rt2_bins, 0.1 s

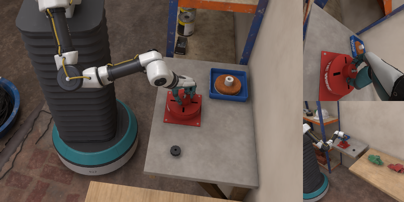R 490 -390 930, 25 -19 -95, 74 67 6, 39, tips 17 19 124, 24 74 125, 6 71 125, -10 43 56, -22 42 51. Base. Camera 319 -1198 1884, 3 64 -77, 100 -3 1

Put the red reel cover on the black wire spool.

0 128 128 128 128 128 128 192 128 128 128 128 128 128 128 128 128 128 128 128 128 128 128 128 128 128
